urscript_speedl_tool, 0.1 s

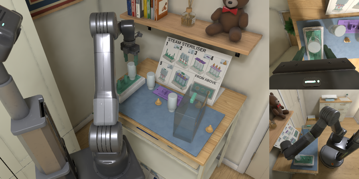R -63 746 1131, 0 100 -1, 78 -1 -63, 66. Base. Camera 1698, -4 65 76, 100 6 0

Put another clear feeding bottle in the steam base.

speedl(in_tool([0.003, 0.115, -0.109, 0.00, 0.00, 0.00]), a=5)
rq_move(64)
set_base([0.000, 0.000, 0.00])
